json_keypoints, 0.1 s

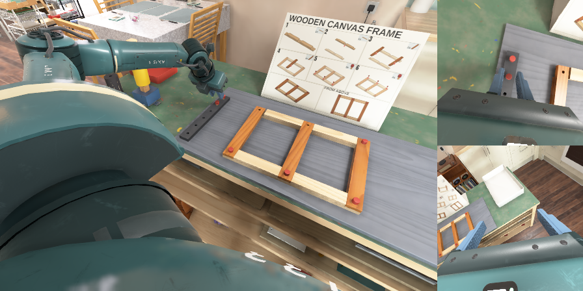R 376 -346 1287, 76 3 -65, -1 -100 -6, 110. L 488 568 930, 50 17 -85, 34 -94 1, 26. Base. Head 51 46. Camera 80 62 1336, 44 54 -72, 77 -64 0
{"right": {"points": [284.0, -349.5, 1364.2, 376.2, -281.1, 1290.5, 374.9, -410.8, 1283.0]}, "left": {"points": [427.8, 547.0, 1031.3, 496.1, 546.3, 930.0, 480.3, 589.5, 929.5]}, "base": [0.0, 0.0, 0.000], "head": [0.882, 0.799]}

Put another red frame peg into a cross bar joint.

{"right": {"points": [284.1, -349.5, 1364.1, 376.3, -281.0, 1290.4, 375.0, -410.7, 1282.9]}, "left": {"points": [428.1, 545.9, 1028.3, 496.3, 545.2, 927.0, 480.6, 588.4, 926.5]}}
